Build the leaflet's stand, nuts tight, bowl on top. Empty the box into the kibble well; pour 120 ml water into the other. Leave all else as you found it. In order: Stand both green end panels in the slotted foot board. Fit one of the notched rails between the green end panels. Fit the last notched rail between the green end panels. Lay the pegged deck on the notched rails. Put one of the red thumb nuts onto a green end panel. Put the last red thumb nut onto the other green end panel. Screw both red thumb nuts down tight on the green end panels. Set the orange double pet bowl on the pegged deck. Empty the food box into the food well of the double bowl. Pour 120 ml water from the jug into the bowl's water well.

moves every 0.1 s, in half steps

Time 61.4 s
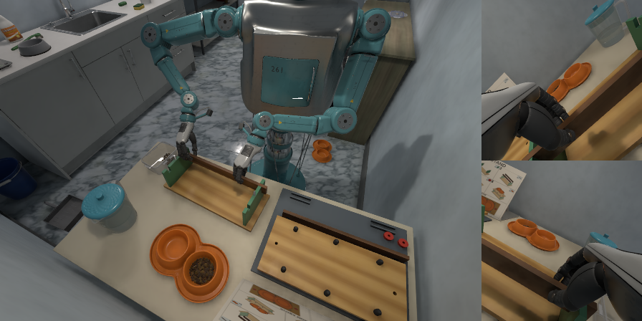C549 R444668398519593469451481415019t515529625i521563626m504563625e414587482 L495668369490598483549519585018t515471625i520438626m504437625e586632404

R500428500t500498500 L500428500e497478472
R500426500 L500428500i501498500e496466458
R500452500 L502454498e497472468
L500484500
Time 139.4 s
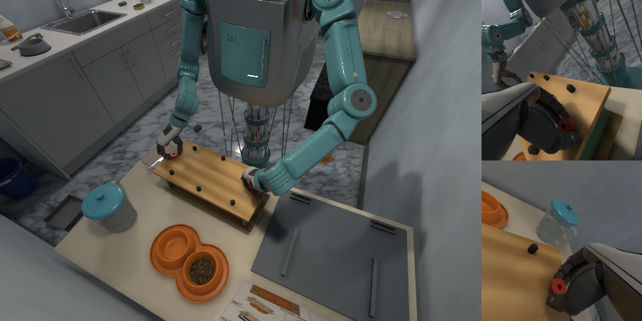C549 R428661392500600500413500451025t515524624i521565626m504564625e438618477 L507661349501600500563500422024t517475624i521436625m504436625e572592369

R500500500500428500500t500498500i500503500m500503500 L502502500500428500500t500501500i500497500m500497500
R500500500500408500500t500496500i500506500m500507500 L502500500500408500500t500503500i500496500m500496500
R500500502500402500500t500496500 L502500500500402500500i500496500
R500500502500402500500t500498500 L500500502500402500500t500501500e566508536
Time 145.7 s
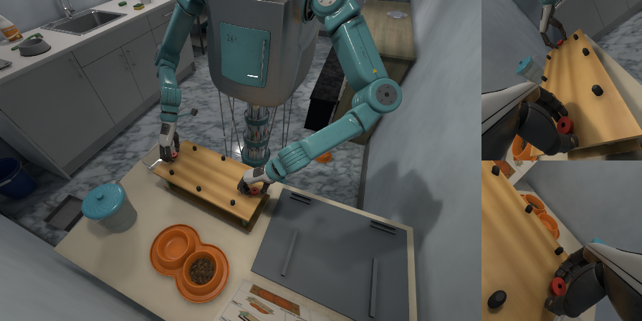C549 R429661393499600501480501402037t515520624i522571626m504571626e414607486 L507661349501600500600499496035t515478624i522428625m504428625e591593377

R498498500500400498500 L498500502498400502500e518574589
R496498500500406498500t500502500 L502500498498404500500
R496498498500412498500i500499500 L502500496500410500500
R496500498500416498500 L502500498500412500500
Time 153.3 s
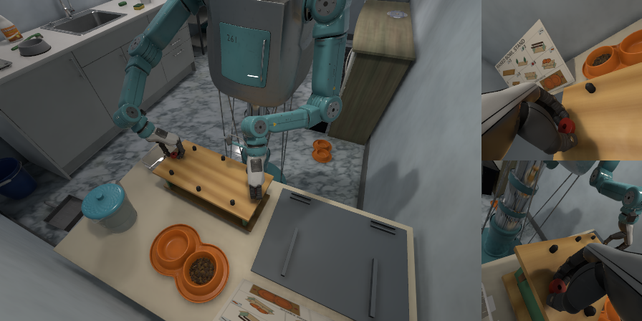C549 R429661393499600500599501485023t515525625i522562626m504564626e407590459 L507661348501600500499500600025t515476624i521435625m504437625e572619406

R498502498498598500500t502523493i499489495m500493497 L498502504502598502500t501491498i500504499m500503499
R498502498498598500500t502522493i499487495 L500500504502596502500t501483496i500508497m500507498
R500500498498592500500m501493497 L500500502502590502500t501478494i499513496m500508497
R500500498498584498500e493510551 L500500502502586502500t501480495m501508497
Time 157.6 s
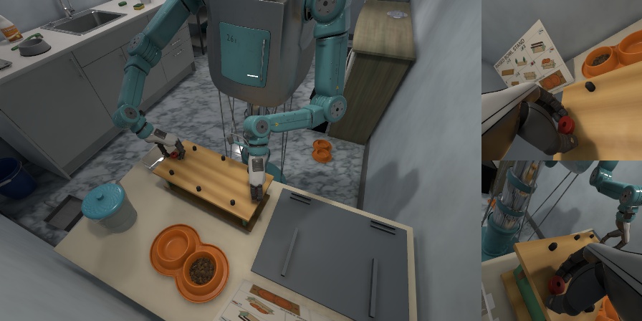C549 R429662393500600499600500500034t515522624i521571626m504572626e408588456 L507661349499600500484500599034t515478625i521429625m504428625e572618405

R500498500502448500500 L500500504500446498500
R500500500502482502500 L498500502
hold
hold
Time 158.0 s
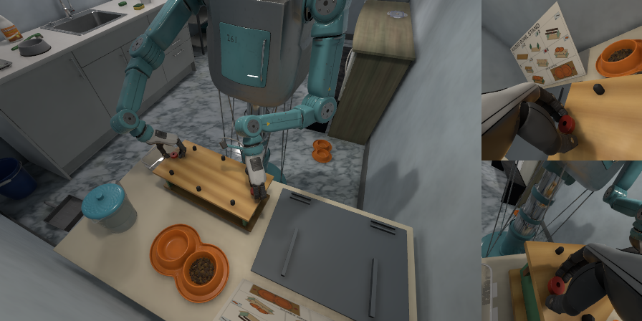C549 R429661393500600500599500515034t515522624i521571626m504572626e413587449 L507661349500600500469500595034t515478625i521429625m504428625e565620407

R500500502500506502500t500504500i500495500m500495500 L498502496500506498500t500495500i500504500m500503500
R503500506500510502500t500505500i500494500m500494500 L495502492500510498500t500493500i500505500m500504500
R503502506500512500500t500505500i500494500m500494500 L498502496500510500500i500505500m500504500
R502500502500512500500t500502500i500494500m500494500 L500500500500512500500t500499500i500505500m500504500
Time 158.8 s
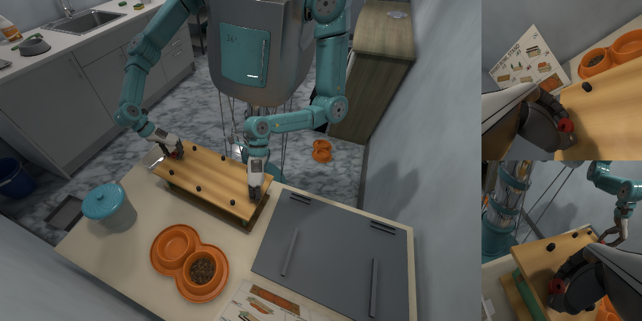C549 R429662393499600500597501476023t514525625i521564626m504562626e407589459 L506662348501600500508500600024t515474625i521434626m504436626e573618404

R500500502498598500500t503522494i499487495m500496497 L500500502500598502500t501482495i500511497m500503498
R500500500500598500500t504523493i499485495m500493497 L502500502502596500500t501477492i500514495m500505497
R502500500500592498500e482508566 L500500502502592500500t500479493m500506497
R502500500498588498500t505521494e502528562 L500498500502588502500i499513496m500507498
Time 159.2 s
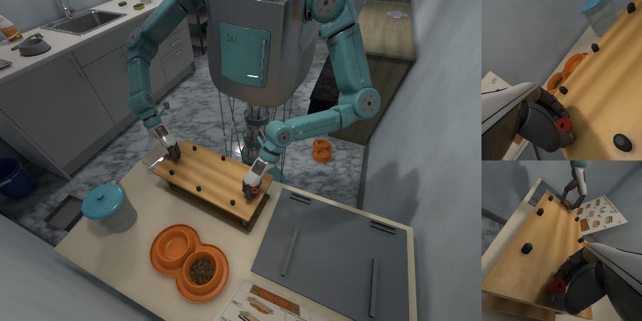C549 R429662393499600501559502419021t513527624i521563626m503562625e400590475 L507662349502600500570499571020t516471624i522437625m504435625e590607393

R502500500498586498500 L500498500502586502500
R502500500498586500500i499485495 L500500500502586502500i499512496
R502500500498586500500 L500500500502586502500
R502500498498588500500 L502500498500584502500
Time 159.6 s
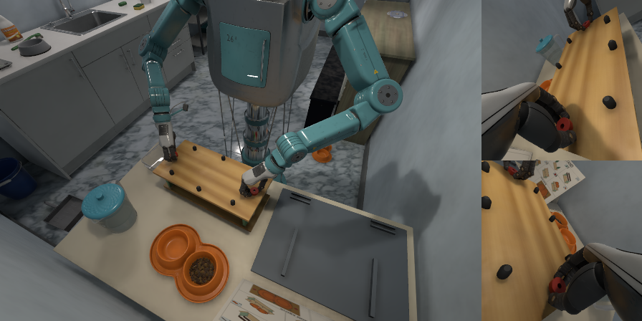C549 R429662393500600501500501400021t513527624i522564626m503562625e405599484 L507662350501600500599499516020t516471624i521437625m504436625e594594380

R500500498498586500500 L502500498500584500500
R500498498498590502500 L500500498502588500500
R498500498500598502500 L500500498502598500500
R498500498500604502500 L500500498502604502500
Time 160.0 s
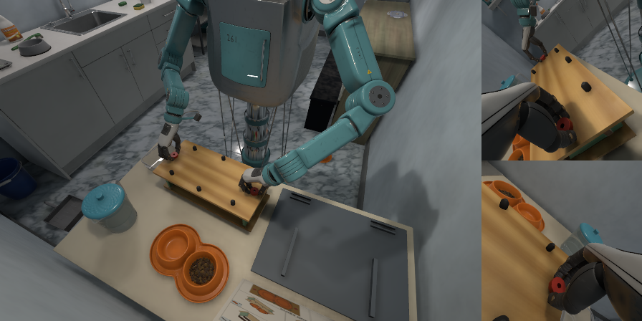C549 R429662393500600500437500423021t514527624i522563626m503562625e420611483 L507662349501600500587499451020t516471624i521437625m504436625e584592372

R498498498498606502500 L498500500502606502500
R500498500498586502500 L498498500502586500500
R500498500500546502500 L498498500502546498500
L498498500500516498500t499480494m501507497
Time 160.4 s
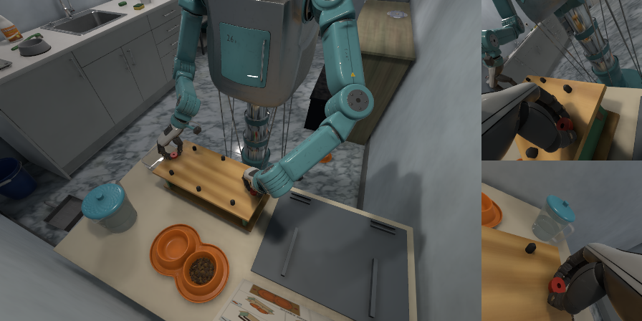C549 R428662393500600500408500462021t514527624i522563626m503562625e435617475 L508662349500600500553500415020t516471624i521437625m504436625e569591368

Lt498482495i499511497
L498498500500500500500t498486496i499508498m501505498
hold
Lt499483495i500510497
R500498498 Lt499481494i500511496m500506497
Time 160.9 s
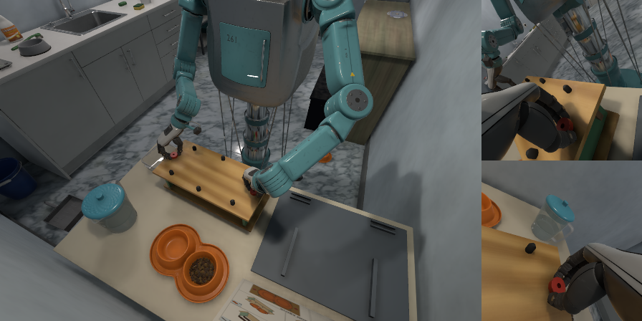C549 R428662393499600500408499462021t514527624i522563626m503562625e435617474 L507662349501600500553500415020t515472624i521437625m505435625e568591368

Lt499479493i499513495m500507497
R502496498 Li499512496
hold
hold
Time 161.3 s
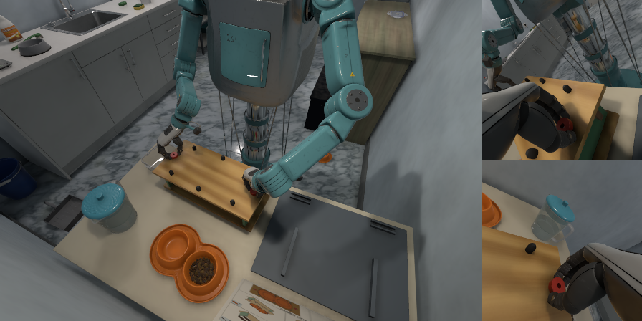C549 R429662393499600500408499462021t514527624i522563626m503562625e436617474 L508662349501600500553500415020t515471624i522438625m504435625e568591368

R500498498500496500500t504517496i499487496m501495498 L498498500500494500500t500483495i499510497m500506498
R500498498500488500500t501506499i499495499m500498500 L498500500500486500500t500494498i499504499m500502499
R500496498500472500500t500499500i500501500m500501500e469492517 L498500500500472500500t500501500i500499500m500499500e528498501
R502498498500454500500i500501500 L498500500500456500500t500501500i500499500m500499500
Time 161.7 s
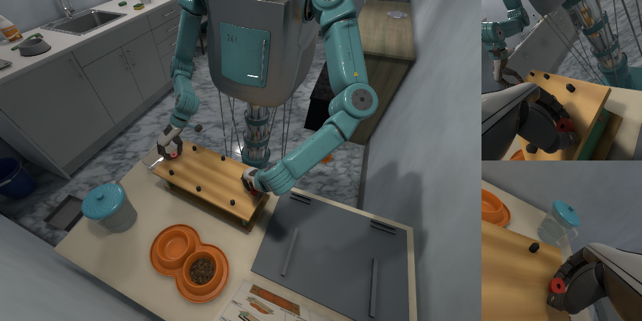C549 R429661392499600500414499449024t514525625i521565626m503563626e433616476 L507662349501600500565499424023t515473624i521436625m504434625e571591369

R500500498500430500500t500499500i500502500m500502500 L498500498498432500500t500501500i500498500m500498500
R500500500500410500500t500498500i500502500m500503500 L500500500498410500500t500502500i500498500m500498500
R500500502500404500500t500496500i500506500m500507500 L502500500500402500500t500504500i500494500m500495500
R498500502502404498500t500495499m500508499e416444526 L502500500500404502500i500493500m500495500
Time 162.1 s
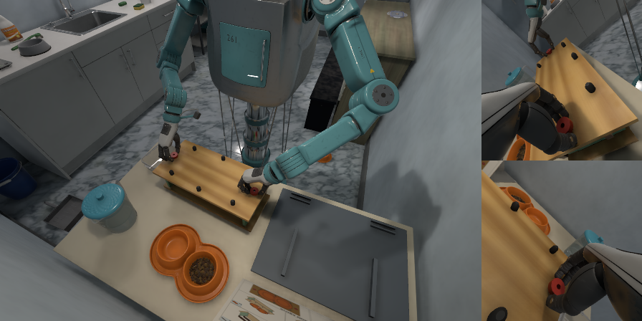C549 R429661392499600500463499407032t514522624i521569626m503568626e418610484 L507662349502600500598498479030t514476624i522432625m504430625e587591373

R498500502502406498500m501505500 L498500502500406502500m500497500e552520543
R498500502502406498500t501500500i500501499 L496500504500408502500i499498500e533556569
R498502502502410498500t501502500 L498500500500410500500t501500500e513568577
R496500500500414498500 L502500498500412500500i500501500
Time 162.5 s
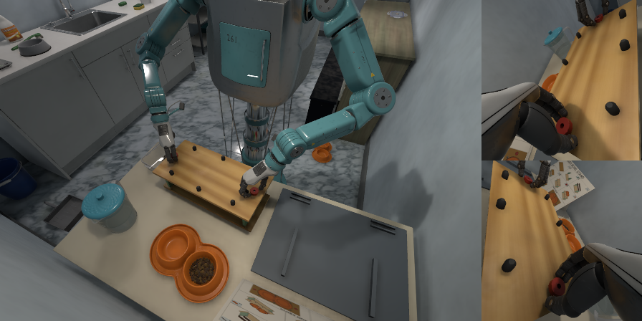C549 R429661393499600501529501404035t515521624i521571625m504572626e404597483 L507661350501600501590499544034t515478624i521428625m504428625e594600385

R496500500500416500500 L502500496498414500500
R496500498502418500500 L502502498498414500500
R498500498502416500500 L502502500500412498500
R500500500500408498500 L500502500500406498500
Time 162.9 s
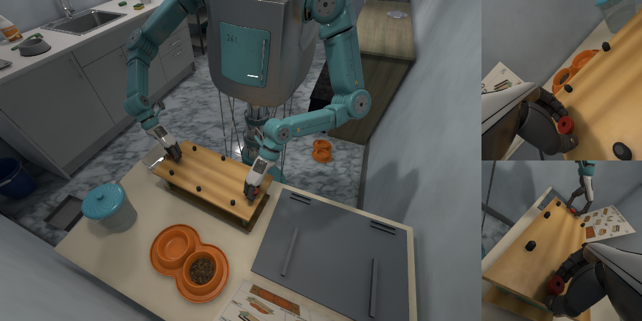C549 R428662393498600500580502439035t515522624i521571625m504572626e401590473 L507661349500600500546500589034t515478624i521429625m504428625e588612399

R502498500500402498500 L500502500500400498500
R502498498502398500500 L500504500500398498500e394540550
R502500498502398500500 L500504502502398498500e396522524
R502498500500426500500 L500502504502426498500e428506501
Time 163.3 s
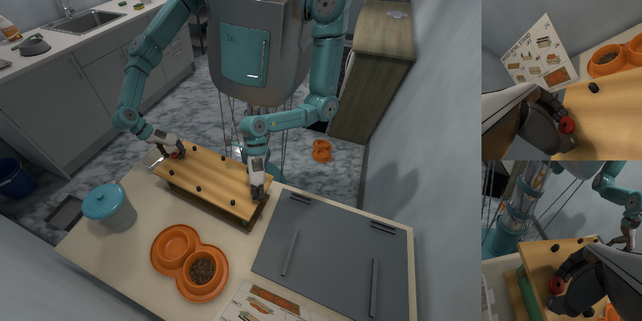C549 R429661392500600500600500507035t515522624i521571625m504572626e410588454 L507661349499600500476500597034t515478624i521429625m504428625e567621410

R500498502500468502500 L498502504500466496500
R498500502502492502500
hold
L500500500502502500500
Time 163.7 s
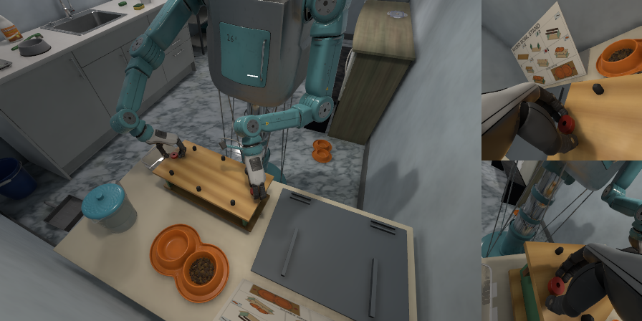C549 R429661393500600500599500515035t515522624i521571625m504572626e413587449 L507662349501600500468501595034t515478624i521429625m504428625e563620409

hold
hold
hold
hold
R500502500
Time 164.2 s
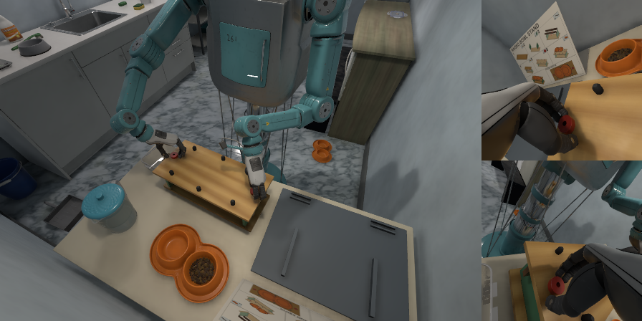C549 R429661392499600500599500515035t515522624i521571625m504572626e413587449 L507661349500600500469500595034t515478624i521429625m504428625e563620409

R500504502
hold
hold
R500500502498504500500m500498500 L500500496500504500500t500499500i500501500m500501500
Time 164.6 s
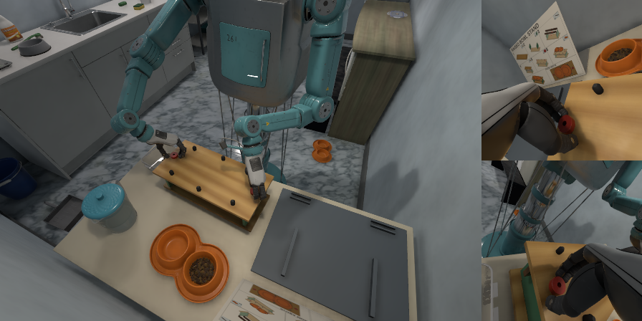C549 R429661393499600500599501515035t515522624i521571625m504572626e413587449 L507661349501600500469500595034t515478624i521429625m504428625e563620409

R502500504498510498500t500504501i500496501m500494500 L499502492500508500500t500495500i500505500m500505500
R502500504500512498500 L499500494500510500500
R502500502500512500500t500504500i500495500m500494500 L498500498500512500500t500495500i500505500m500505500
R502500500500516500500t500505500i500493500m500494500 L500500500500518502500t500501500i500505500m500505500
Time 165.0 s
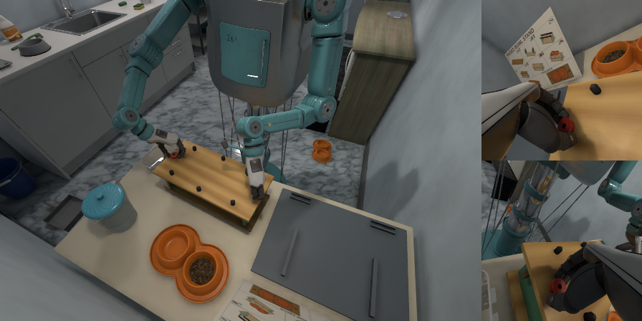C549 R429661393500600500600500506026t515525625i521566626m504565626e411588453 L507662348500600500477500597025t515474625i521434626m504434625e565620408

R500500500500528500500t500506500i500493500m500500499 L500500500500528502500i500505500m500505500
R500500498500558500500t500501500i500496500m500501499e465506557 L500500500500558500500i499500500m500505500e564484478
R500502498498588500500t501508498i499495498m500495498 L498502502500588500500t499498500i500502500m500501500
R500502500498598500500t502516495i499490496m500492498 L500502504500598500500t500490498i500506498m500501499
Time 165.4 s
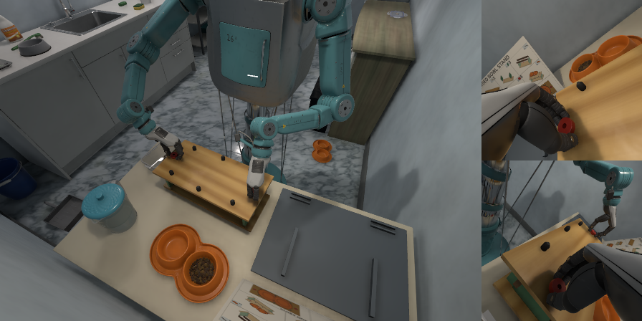C549 R429662393499600500591501458023t515526625i521564626m504564625e404589464 L507662348501600500526500597024t516476625i521436626m504437626e578617404

R498502498500596500500t502522493i499486495m500491498 L500500504500596500500t501482495i500512496m500503498
R500500498500590498500 L498500502502590502500t502478493i499516494m500506497
R502500500498584498500e499524558 L498500502502586502500t501480494
R502500498498582498500 L500500504502584502500i499517495m501506498
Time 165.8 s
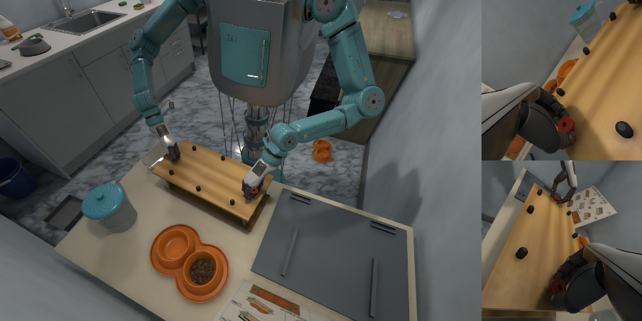C549 R429662393499600500547500412021t514527624i522563625m504564626e400592479 L507662349501600500580500560020t515472624i521436625m504438625e592606391

R500500498500586498500m501492497 L500500504502584500500t502484496i499514496m501505499
R500500498500588498500 L500500504502584500500t502487497i499512497m500504499e502436432
R500500498500588500500 L502500502502584500500i499512496
R498500498500586500500 L504500502502584500500t503485496i499513496m500504498
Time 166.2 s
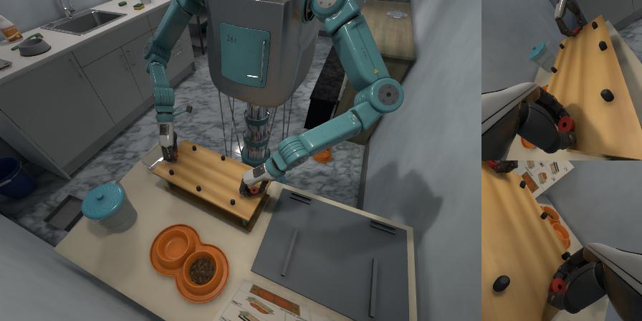C549 R429662393500600500486500401021t514527624i522563625m504564626e408602485 L507662349501600500600499503021t515473624i521436626m504439625e593593378

R498500498500588500500 L504500502502588500500t503483495i499514495m501505498
R498500500500596500500 L502500504502596500500t503480494i499516495
R498500500500604502500 L501500506500604500500
R496500500502608502500 L502500504500606500500m500505498
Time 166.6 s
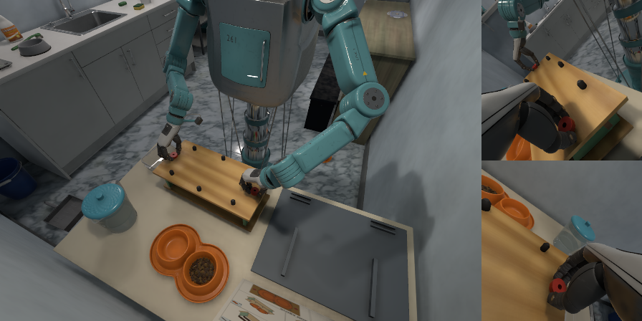C549 R429662392500600499424499435021t514527624i522563625m504564626e425614482 L507662349500600499577500437020t515473624i521436626m504439625e580592371

R498500500502590500500t504521493 L502500504502590500500
R500500502500550500500 L502500504502550500500
hold
R500498502502502502500
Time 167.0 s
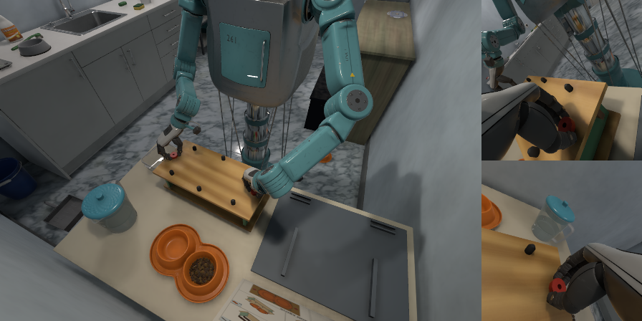C549 R428662392500600499408500462021t516527624i522563625m504564626e436617475 L507662349500600501554501416020t515473624i521437626m504439625e569591368

Rt502520494i498489496m500493497
Rt501515496i498491497m500494498 L502500502
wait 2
R502498502
hold
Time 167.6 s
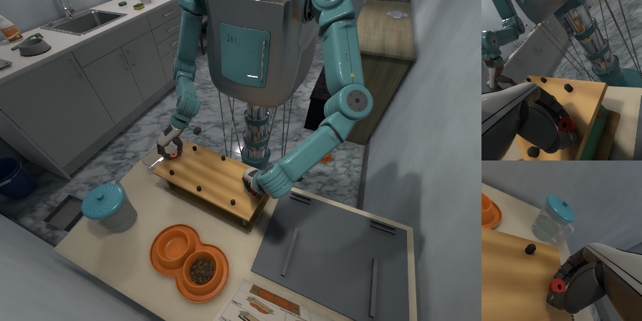C549 R429662392499600500408499462022t516527624i521563626m504564626e436617474 L507662349500600501554501416020t515473624i521436626m504439625e568591368

hold
R500498502500496500500t501513497i500492498m500495498 L502500502498494500500t502482495i500514495m501504498
R500498502500488500500t500505499i500497499m500498499 L502500502498486500500t501492498i500506498m500502499
R500498502500472500500t500499500i500501500m500501500 L502500504500472498500t500501500i500499500m500499500
R500498502500454500500e457488530 L500500504500454498500
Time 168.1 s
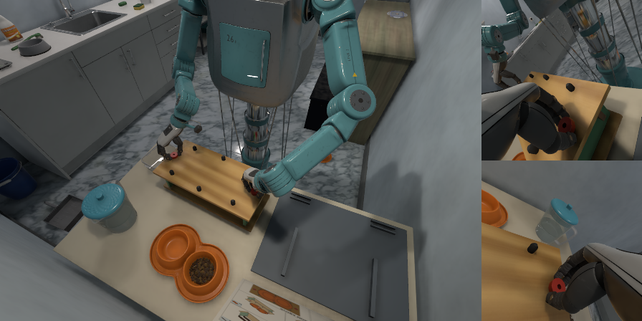C549 R429662393499600500412499452023t517526625i521564626m504564626e433617476 L507662349500600500562500422022t514474624i521436626m504438625e572592369

R500498500500430500500t499498500i500501500m500502500 L500500502498430500500t502501500i499498500m500498500
R500498500500410500500t499498500i500502500m500503500 L502500500498408500500t502501500i500497500m500498500
R500500502500402500500t499496500i500505500m500505500 L502500500498398500500t502504500i500494500m500496500e585494526
R500500500500400498500t499495500i500506500m500506500 L500500500498398502500t500504500i500491500m500492500e572504536
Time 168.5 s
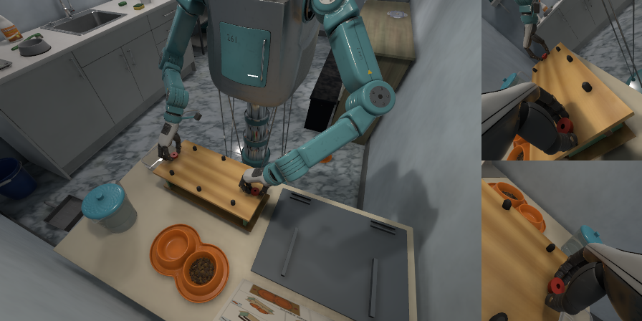C549 R429661393499600500455499411029t516523625i521567626m504567626e418610485 L508662349502600500596498471028t515477624i521434626m504434626e587592374

R500500500502400498500t499498500 L496500500500402504500t500502500i500492500m500493499e552536559
R500500500500402498500t499500500 L496500500500402504500i500493500m501494499e528566582
R498500500500408498500t500502500 L498498500498404502500t500499500m500499500
R496498500500414498500 L500498498496410500500i500497500m500501501e491564579
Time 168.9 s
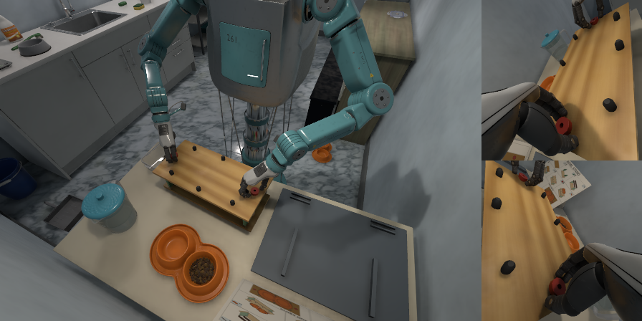C549 R429662393499600500525500403035t515521625i521571626m504572626e403597483 L508662350501600501592499540037t515479624i521426625m504426625e594602388

R496498498500416500500t500501500 L498498496496414500500i500499500
R496500496500416500500 L500498496498414500500i500501500
R500500498500414500500 L502498496498412500500i500502500m500501500
R502498498500408500500 L502498498496406500500i500503500
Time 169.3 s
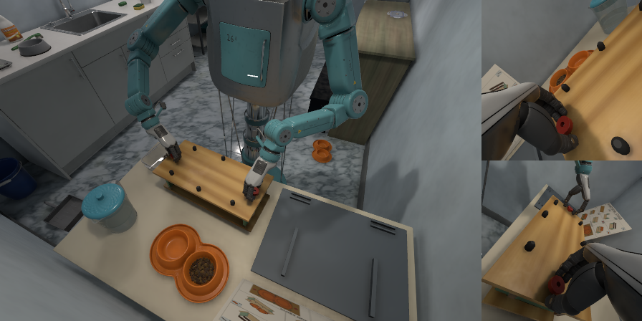C549 R428662393499600500577501436035t515522625i521571626m504572626e401590473 L507662350500600501551499586036t515478624i521426625m504428625e585615403

R502498498500402500500 L500498498496398500500
R500498498502398500500 L500498498498394500500i500502500e397530542
R500498500502400500500 L500498498498400500500e415508496
R502498500500434500500 L502496498498434498500e452498480
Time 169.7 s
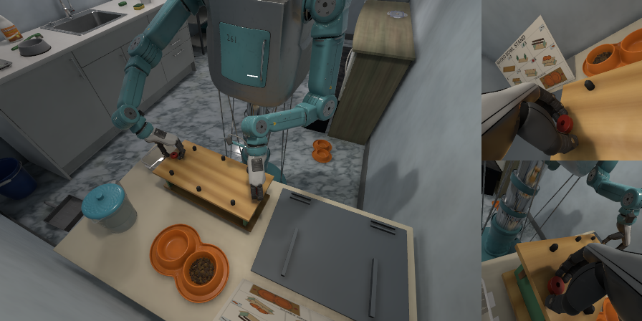C549 R428661393500600499600500503035t515522625i521571626m504572626e411588453 L507662350500600501480499598034t515478624i521429625m504429625e566621411

R502500500500474500500 L502496498498474498500
L500498502498494500500
hold
L500500498
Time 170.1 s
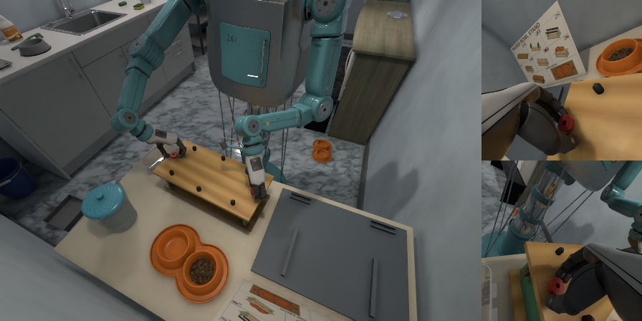C549 R429661393501600499599499515035t515522625i521571626m504572626e413587450 L507662350500600500468500595034t515478624i521429625m504429625e563621410

R500500498
hold
hold
R500502498 L500498498
